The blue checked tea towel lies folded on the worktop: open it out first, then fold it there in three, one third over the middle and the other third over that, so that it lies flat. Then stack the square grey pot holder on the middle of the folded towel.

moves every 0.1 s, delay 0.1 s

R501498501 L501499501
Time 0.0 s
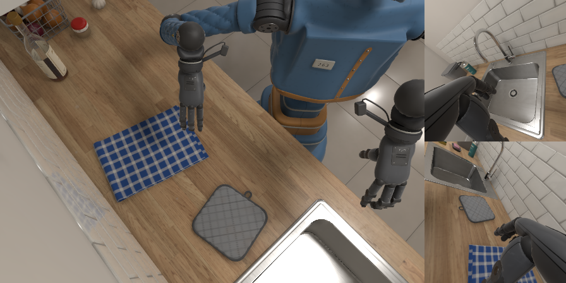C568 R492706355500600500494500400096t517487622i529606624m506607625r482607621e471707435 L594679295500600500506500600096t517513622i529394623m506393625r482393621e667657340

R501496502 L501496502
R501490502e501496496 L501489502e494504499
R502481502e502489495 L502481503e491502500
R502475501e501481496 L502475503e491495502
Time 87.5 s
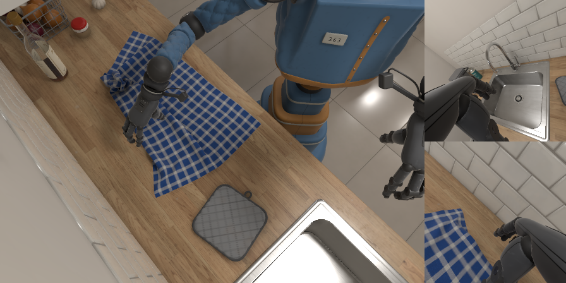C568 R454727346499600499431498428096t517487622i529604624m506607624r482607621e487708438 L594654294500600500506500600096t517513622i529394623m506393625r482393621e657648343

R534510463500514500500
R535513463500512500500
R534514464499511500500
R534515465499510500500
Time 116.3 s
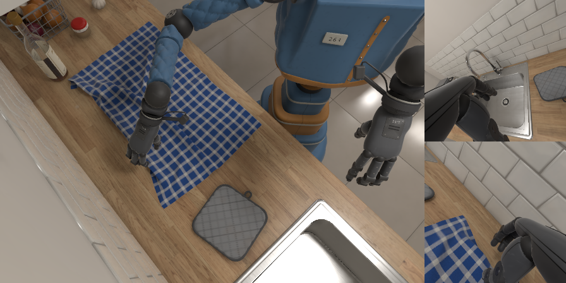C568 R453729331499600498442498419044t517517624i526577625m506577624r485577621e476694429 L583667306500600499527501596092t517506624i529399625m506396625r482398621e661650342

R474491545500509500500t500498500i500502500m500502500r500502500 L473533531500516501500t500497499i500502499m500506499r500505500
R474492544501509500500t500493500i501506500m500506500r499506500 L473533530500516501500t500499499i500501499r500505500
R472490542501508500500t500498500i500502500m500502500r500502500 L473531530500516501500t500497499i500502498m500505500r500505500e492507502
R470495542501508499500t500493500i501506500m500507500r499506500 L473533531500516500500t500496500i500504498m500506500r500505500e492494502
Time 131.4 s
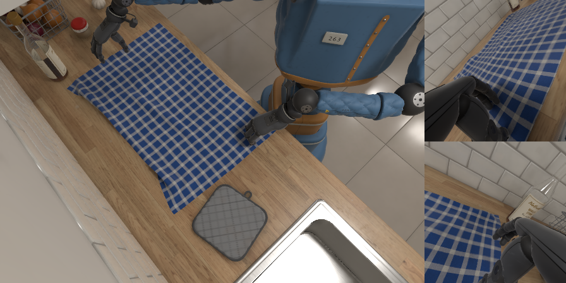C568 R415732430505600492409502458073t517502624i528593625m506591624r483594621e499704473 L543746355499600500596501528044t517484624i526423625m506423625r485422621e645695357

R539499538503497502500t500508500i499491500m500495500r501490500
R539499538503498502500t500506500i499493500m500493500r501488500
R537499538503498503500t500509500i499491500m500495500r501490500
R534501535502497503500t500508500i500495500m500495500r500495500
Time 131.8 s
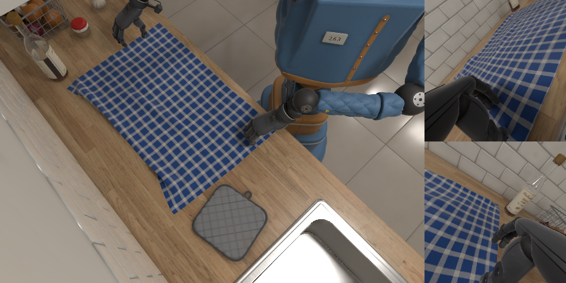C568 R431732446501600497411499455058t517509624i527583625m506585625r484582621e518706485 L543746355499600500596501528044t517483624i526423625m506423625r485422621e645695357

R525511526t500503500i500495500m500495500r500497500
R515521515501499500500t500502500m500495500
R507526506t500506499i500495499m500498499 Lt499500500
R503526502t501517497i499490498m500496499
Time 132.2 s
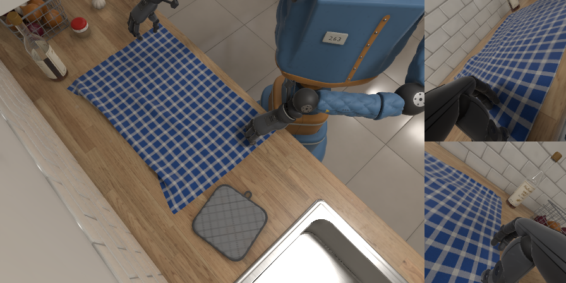C568 R440738456499600499412498453046t517515624i526578625m506579625r485578621e532708489 L544746355499600500596501528044t517483623i526423625m506423625r485422621e645695357

R501520501t500502500i500499500m500499500
R501513500t499495501i500504501
R503506502 L504502501
R505503504t500494500 L506503503
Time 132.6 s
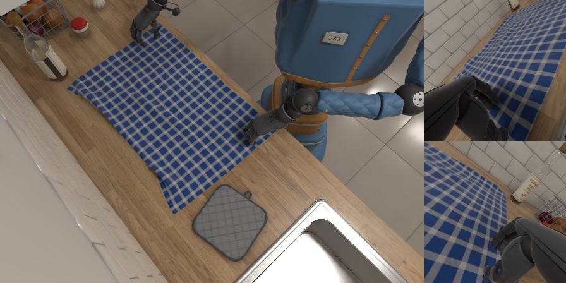C568 R440746456498600499412498453038t517522623i526576625m506577624r485578621e535710487 L544746355499600500596501528044t517483623i526423625m506423624r485422621e645695357

R509503508t500493500 L509503507t500500501
R512503511 L512502510t500502501
R513502512t499493501 L515502511t501504501
R513502511t499492501 L514503511t501505501
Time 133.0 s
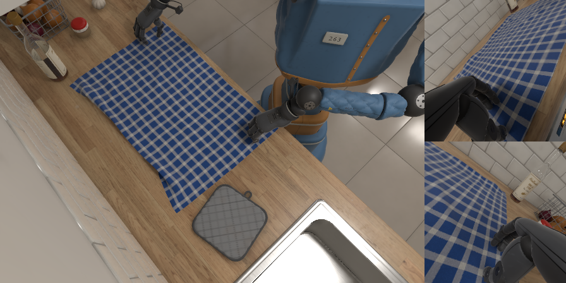C568 R444746459499600499412498453041t517520623i526577625m506577624r485578621e538710488 L547746357499600500596501528041t516480624i526423625m506423624r485422621e648696357

R511502509 L511503508t502506501
R508503507t499493501 L508503506
L505503504t502506500
Lt501506500
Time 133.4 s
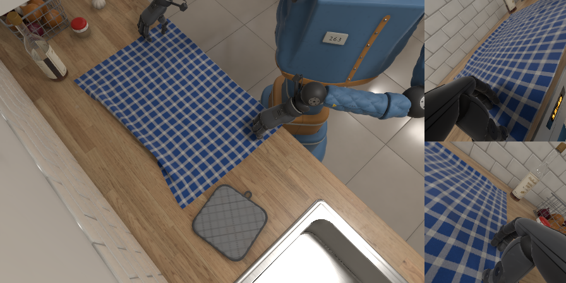C568 R447746462499600499412498453045t517516624i526577625m506577624r485578621e542709489 L550746360499600500596501528042t516482624i526423625m506423624r485422621e651697357

Rt500496500 Lt501506500
Rt500497500
hold
hold
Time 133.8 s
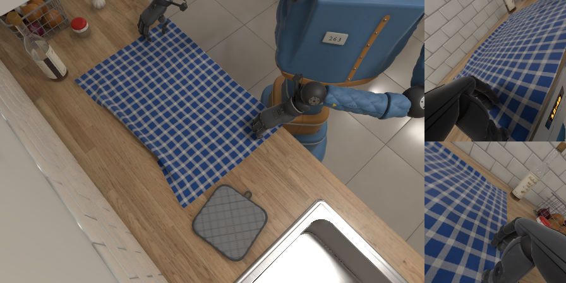C568 R447746462499600499412499453045t517515624i526577625m506577624r485578621e542709490 L550746360499600500596501528045t517485624i526423625m506423624r485422621e651697357

Rt500498501
Lt501503500
R503503502t500498500 L504503501
R505503504t500498500 L505503503
R507503506t500498500 L508503505
R510503509500500501500 L511502508t501502501
R512503510 L512502510
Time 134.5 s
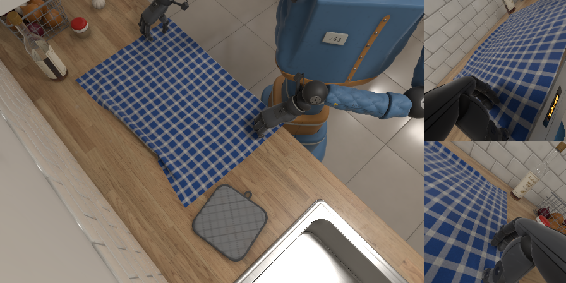C568 R448746463499600499412499453044t517517624i526577625m506577624r485578621e543709490 L552746362499600500596501528045t517484623i526423625m506423624r485422621e653698357

R513503511 L512502510
R511503509 L511503508
R508503507 L508502506e507501498
R505496505 L506496505t499499499i500501500m500501500e504496496
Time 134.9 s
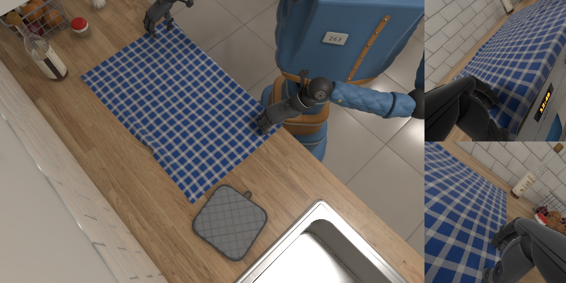C568 R452746466498600500412499453044t517517624i526577625m506577624r485578621e547708491 L556746365498600500596502528047t518486624i526422625m506422624r485422621e656699357

R504485503t499496500e501497502 L504485502t499498499
R501471495t500501500i500499500m500499500r500499500e495504496 L502469500i500501500
R500463484499499500500e486508493 L503457498
R498469470500498500500m500500501r500496500e482507494 L507452491500498500500t500501500i500498500m500498500r500498500
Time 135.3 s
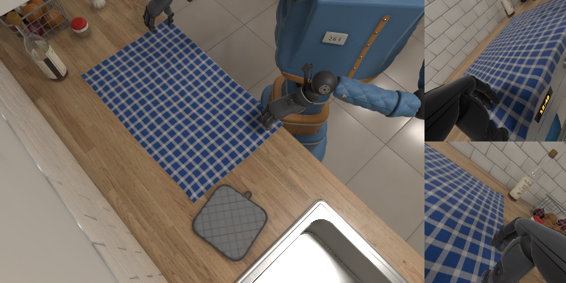C568 R453738465498600499412498453045t517515624i526577625m506577624r485577621e548708491 L557737365499600500596501528044t517484623i526423625m506423624r485422621e657696354

R497484457500497500500t500507499i500496499m500498500r500499500e480507492 L512455482500493500500
R496495449500496500500t500503500i500498500m500498500r500498500e478510488 L517460474500488500500t500504500i500496500m500496500r500497500
R496499447500496500500t500505499i500497499 L521465468500486500500t500503500
R496499447500497500500t501510498i500494499m500496499r500498500 L522468465500486500500t500505500i500496500m500496500r500496500
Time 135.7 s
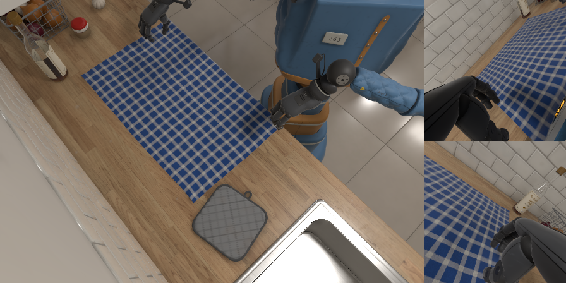C568 R451732446499600499414499448038t517520624i526574625m506575625r485575621e539712487 L562719356498600499592502540050t517486623i527420625m506420624r484420621e660687349

R496499447500497500500t500502500i500499500m500499500 L522469465500486500500t500503500
R496499447499496501500t500506499i500497500m500498499r500498500 L523469465500486500500t500504500i500496500m500496500r500495500
R496499447499496500500t500498501i500501501m500500501 L523469465500486500500t500503500
R496499447500497500500t500504500i500497500m500498500r500498500 L523469464500485500500t500504500i500496500m500496500r500496500
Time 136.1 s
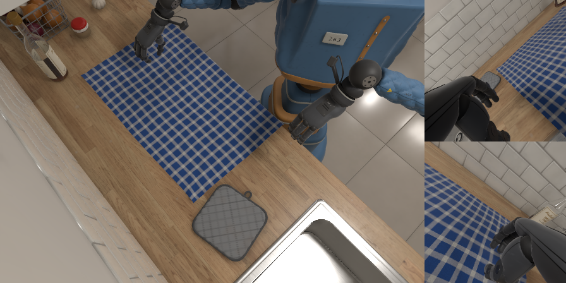C568 R449732422499600499417498444029t517526623i526570624m506573624r485573621e527716479 L572706340498600499581502559058t517491623i527416625m506416624r484415621e667680346

R495499447500497500500t500498501i500501501m500501501 L522469465500485499500m500497500
R496499447499496500500t500504500i500497500m500499500r500498500 L523469465500486499500t500504500i500496500m500496500r500497500
R496499448499496501500t500497500i500501500m500498500 L523468465499486500500t500504500m500497500r500497500
R496499448500497501500t500499500i500499500m500499500r500498500 L523469465499486500500t500504500i500496500m500496500r500496500
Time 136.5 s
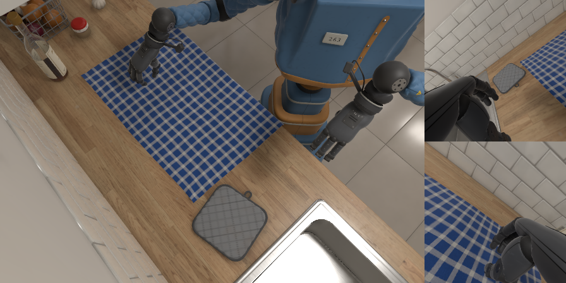C568 R446733399499600499420499440027t517527623i526569625m506572625r485571621e514718468 L581692324499600499566501575067t517495623i527411625m506412624r484412621e671672343

R496499448500497500500t500498500m500497500 L522469465500486500500t500504500m500496500r500496500e506476496
R496499449499496500500m500499500r500498500 L522470466500486500500t500504500i500496500m500496500r500496500
R497498453t500505499i500497499m500498499 L521471469499487500500m500497500
R498498462499498501500t500501500i500499500m500498500 L517477476499490500500t500503500i500497500m500498500r500498500
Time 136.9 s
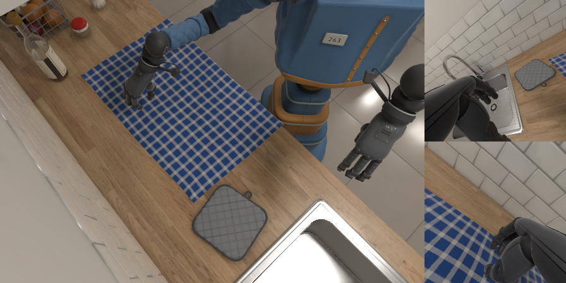C568 R444733376499600499423499436027t517525623i525569625m506570625r485569621e502718453 L590680309499600499549501587076t517500623i528407625m506407624r483407621e675663342

R499498475499498501500t500503500i500497500m500499500 L512484484500493500500
R500498487t501509498i500494499m500497499 L507491492500496500500m500499500
R500498496500499500500t500501500i500499500m500499500 L503496498
Rt499496501i500503500
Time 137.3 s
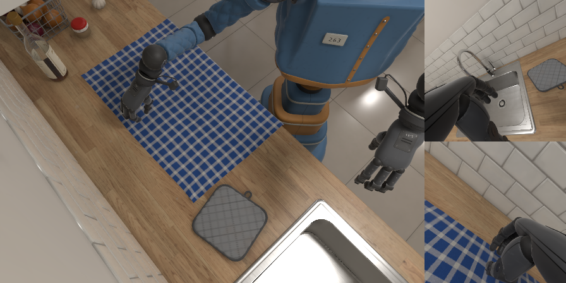C568 R443733366498600499425498434017t518532622i525564624m506567624r486568621e497717445 L594674302499600499541501591080t516502623i528405625m506405624r483405621e675658341

R501499501
hold
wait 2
L502498502
hold
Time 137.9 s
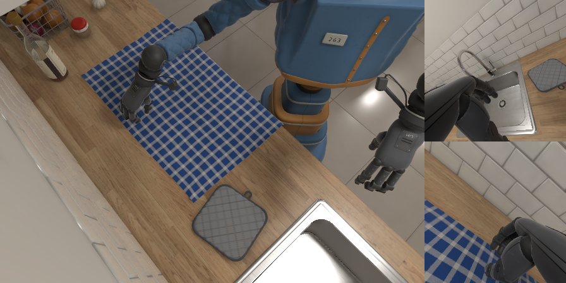C568 R443733365499600499425498434025t517526624i525568624m506567624r486568621e497717444 L594674302499600499541501591080t516502623i528405625m506405624r483405621e675658341

L502498502
hold
hold
R502499501500494500500t500497500i500503500m500503500r500503500
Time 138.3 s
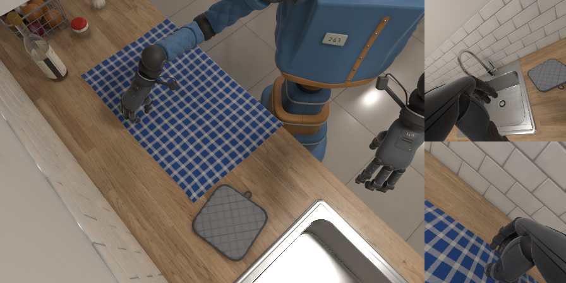C568 R443733366499600499425498434025t517526624i525568624m506567624r486568621e497717444 L595674302499600499541501591080t516502623i528405625m506405624r483405621e675658341

R502500500500488500500
R501500500499484500500t500492500i501508500m500508500r499508500
R501501501499483500500t500497500i500502500m500502500r500502500
R502501501500482500500t500493500i501505500m500506500r499506500
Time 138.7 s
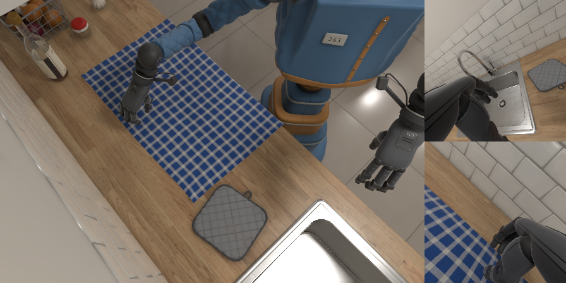C568 R443734365499600499439498421036t516521624i526574624m506573624r485574621e495715446 L595674302499600499541501591080t516502623i528405625m506405624r483405621e675658341

R502501500500482500500t500497500i500501500m500502500r500502500
R502501500500482500500t500493500i501507500m500507500r499507500
R502501501500482500500t500498500i500502500m500502500r500501500
R502501501499482500500t500494500i501506500m500506500r499506500
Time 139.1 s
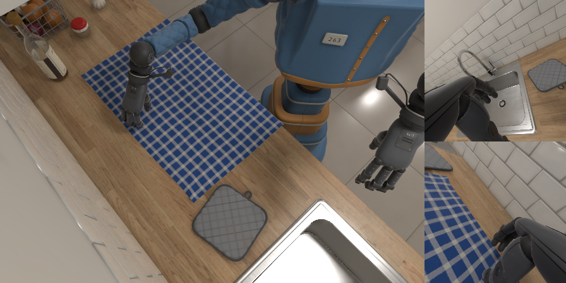C568 R444735365499600499462499407046t516515624i526578624m506578624r485579621e493712449 L595674302499600499541501591080t516502623i528405625m506405624r483405621e675658341

R502501500499482500500t500498500i500502500m500502500r500502500
R502501500500482500500t500493500i501507500m500507500r499507500
R502501501500482500500t501498500i500502500m500502500r500501500
R502501501500482500500t501494500i501506500m500506500r499506500
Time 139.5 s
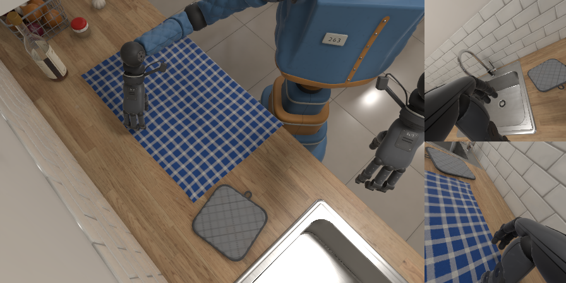C568 R444736365500600498489498401057t516510624i527583624m506584625r484584621e489709449 L595674302499600499541501591080t516502623i528405625m506405624r483405621e675658341

R502501501500482500500t500498500i500502500m500502500r500502500
R501501500500482500500t500493500i501506500m500507500r499507500
R501503500500483500500t500498500i500502500m500502500r500502500
R502511501500488500500t500493500i501506500m500506500r499506500
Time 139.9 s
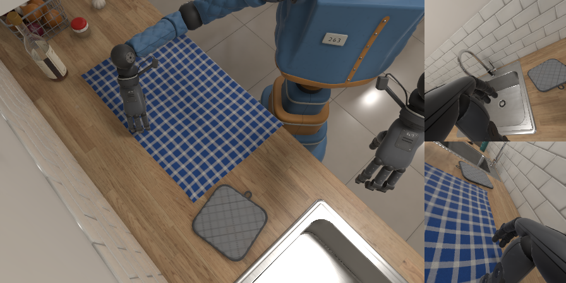C568 R444737364500600498516498401067t517505624i527588625m506589625r484589621e485705446 L595674302499600499541501591080t516502623i528405625m506405624r483405621e675658341

R502519501500494500500t500489500i501510500m500510500r499510500
R502519501t500485499i501511501m500515500r499512500
R500514500t500488498i501509500m500513500r499510500
R494507495i501507498r499508499
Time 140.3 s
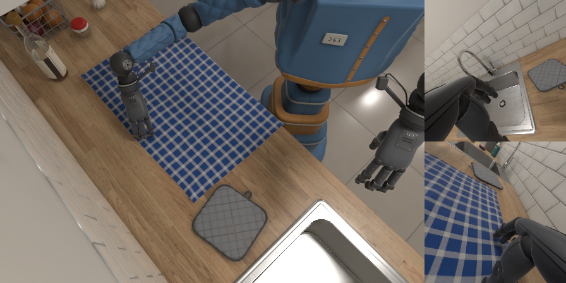C568 R445745365501600498525498403093t517491623i528601625m506602625r483601622e485705444 L594674302499600499541501591080t516502623i528405625m506405624r483405621e675658341

R488502489
R483501485t500499500m500502500
R481501484t500499500r500501500
R482499485
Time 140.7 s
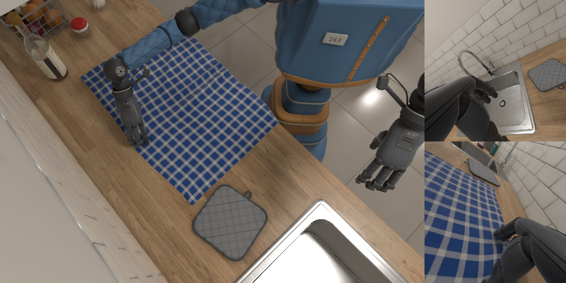C568 R439746359501600498525498403096t517487622i529602625m506607625r482607621e483703438 L595674302499600499541502591080t516502623i528405625m506405624r483405621e675658341

R484495487m500501500 L501498501
R491479492
R501463494500500501500t500503501i500501500m500497500r500497500
R515466484500498501500t500505501m500495500r500495500
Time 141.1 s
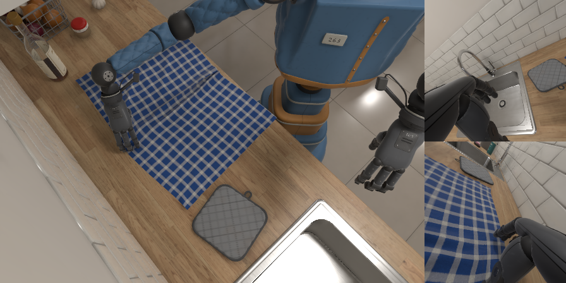C568 R433741354501600498525498403096t517487622i529602625m506608625r482607621e479698430 L594674302499600499541501591080t516502623i528405625m506405624r483405621e675658341

R527478471500495500500t500509502i500499500m500497500r500497500
R532490463500494500500i500495500m500495500r500495500
R533497461499494500500t499507501m500492500r500495500
R535500461499494500500i500496500m500495500r500495500
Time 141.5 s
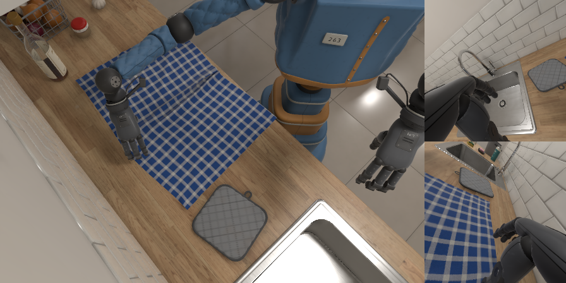C568 R444734341500600499532499405088t517495624i528598625m506601624r483601621e478696425 L595674302499600499541501591080t516502623i528405625m506405624r483405621e675658341

R535500461499493500500t500506500i499494500m500494500r501493500
R535499460500493500500t500503500i499491500m500495500
R535500460500494500500t500504500i499495500m500493500r501493500
R534500461499494500500t500509500i500496500m500489500r501490500
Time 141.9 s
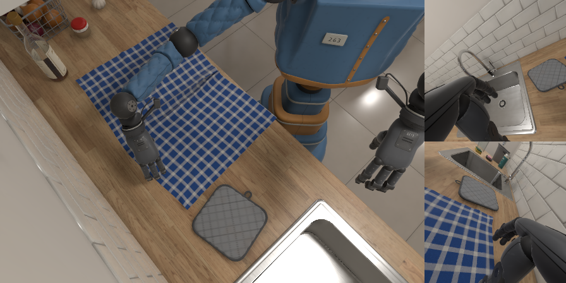C568 R459734323501600499541499409074t517501624i527590625m506593624r483593621e481698412 L595674302499600499541501591080t516502623i528405625m506405624r483405621e675658341

R534500461499494500500t500510500i499494500m500488500r501493500
R533499463499494500500t500509500i499489500m500490500r500495500
R530499467499495500500t500508500i499490500m500495500r500495500
R522500476500496500500t500502500i500496500m500496500r500495500
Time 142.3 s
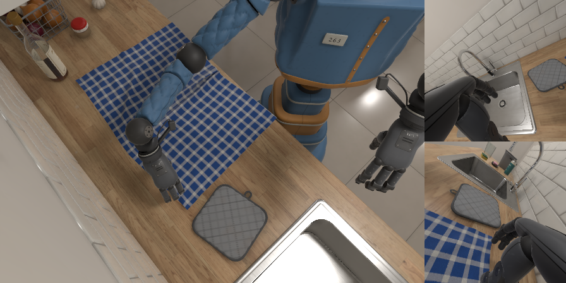C568 R473735306501600499549498413052t517512624i527581625m506580625r484584621e487698396 L595674302499600499541501591080t516502623i528405625m506405624r483405621e675658341

R515499485500497500500t500502500i500498500r500495500
R508498494t500499500m500499500r500496500
Rt500507499i500494499m500498500
R501498501t500501500i500499500m500499500
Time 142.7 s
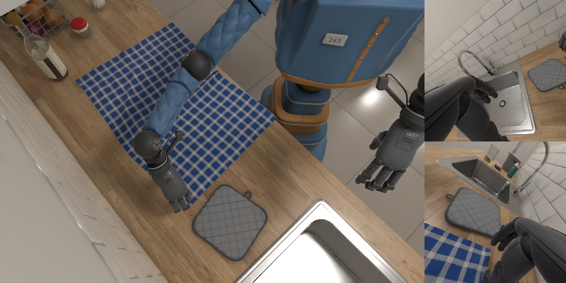C568 R478735299501600499552499415047t517514624i526577625m506578625r485578621e491696389 L595674302499600499541501591080t516502623i528405625m506405624r483405621e675658341

Rt500505500i500497500m500498500
Rt500499500i500502500m500501500
R502500501m500501500 L501500502t500499500
R506507499499497500500 L496504508500502500500i500501500m500501500
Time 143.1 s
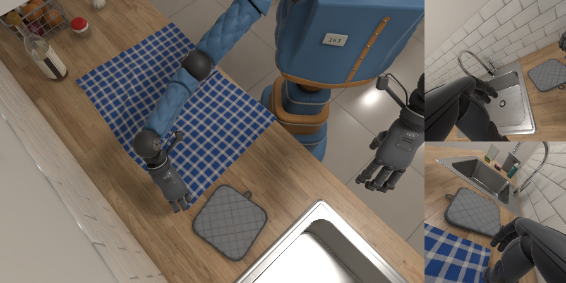C568 R478735299501600499552499415042t517518624i526575625m506577625r485578621e491696389 L595674302499600499541501591080t516502623i528405625m506405624r483405621e675658341

R510514496499493500500 L490510515500504500500t500497500i500502500m500503500r500502500
R513518494499492500500 L484518523500507500500t500496500m500501500
R512518495500493500500 L479524529500509500500t501488501i500506501m500504500r500504500
R508514498500495500500 L476526533500510500500t500498500i500503500m500503500
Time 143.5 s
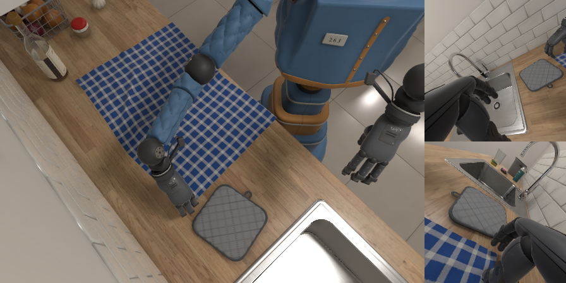C568 R482743297502600498560497420044t517517624i526577625m506577625r485578621e494696386 L589680309499600499548501588075t517498624i528407625m506407624r483407621e674661341

R503510501t500503500i500497500m500497500r500497500 L475526534500511500500t500491500i500505500m500504500r500504500
Rt500505500i500498500m500499500r501494500 L475526534500511500500t500501499i500499499r500502500
R501502502t501514498i500494499m500497499 L475527534500511500500t500499500i500503500m500504500r500504500
Rt500504500i500496500m500496500 L474527533500511500500t500496500i500503500
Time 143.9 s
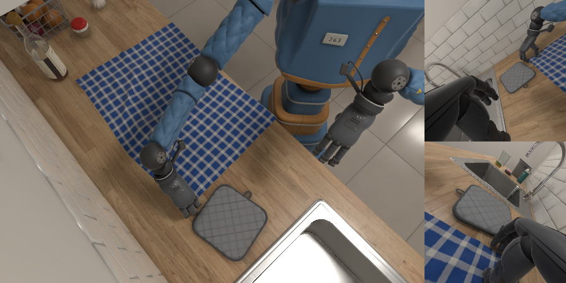C568 R483746297501600498562498422040t517519624i526575625m506576624r485573621e496696383 L577692324499600499561501579064t517492624i527411625m506411624r484411621e668669343

Rt501507499i500496500m500497500r500496500 L475527533500510500500t500498500i500502500m500502500r500502500e484514505
Rt501517496i499490498m500494499r500496500 L475527533500510501500r500503500e484513506
Rt500502500i500497500m500497500r500496500 L475527534500511501500t500492500i500505500m500504500r500504500
Rt499499502i500498501m500496501r500496500 L475527534500511500500t500499500i500502500m500502500r500502500e482508505
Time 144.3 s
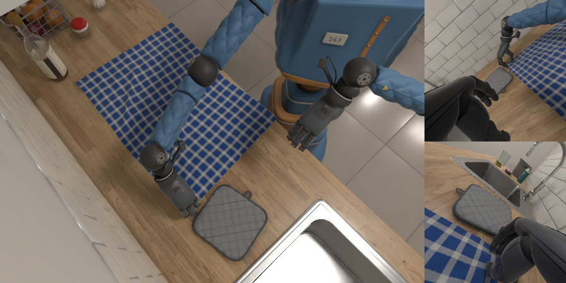C568 R483746296501600498562498422019t517532621i525566623m506570624r485569621e496696383 L566704338499600499573502568059t517490624i527414625m506414624r484415621e661675345

Rt499497502i500499501m500497501r500495500 L475526534500511500500t500498500i500505500m500505500r500504500e482493501
Ri500497500m500496500 L475526533500511501500t500497500i500502500m500501500e481485500
Rt500501501i500496500m500495500r500495500 L475526533500510501500t501488499i500506500m500503500r500505500e479495504
Rt500502501i500496500m500495500r500495500 L475527533501510500500t500499500i500504500m500504500e476508509
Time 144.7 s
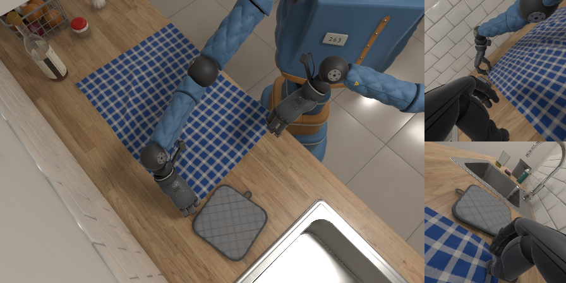C568 R483746296502600498562497422017t517532623i525564624m506566624r486563621e496696383 L554717352499600499583502555050t517484624i527418625m506418625r484419621e653674346

Ri500496500m500495500r500495500 L476527532501511500500t500494499i500506499r500503500e476517513
R501502502t500503500i500496500m500495500r500495500 L481526525500509501500t499504500i500502500m500502500e483525515
Rt499504500i500496500m500495500r500495500 L487527519500506501500m500502500e490535518
Rt499504500i500496500m500495500r500495500 L493528511500503500500e495536518
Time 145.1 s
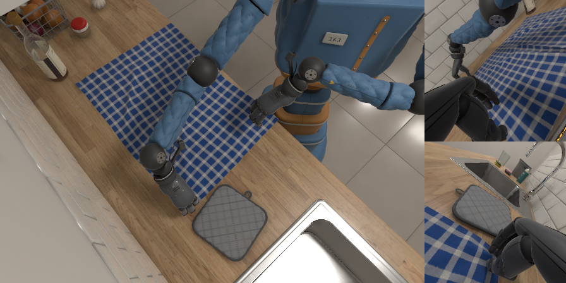C568 R483746296502600498562497422008t517534624i525559625m506560625r487557621e496696383 L544729365499600500590501543042t517481623i526424625m506421625r485423621e643681351

Rt500504500i500495500m500495500r500495500 L497527505e499532517
Rt500505500i500495500m500494500r500495500 L500526502e503528515
Rt500502500i500495500m500494499r500495500 L501524501e504520511
Rt500501500i499494500m500498499r500496500 L502519500
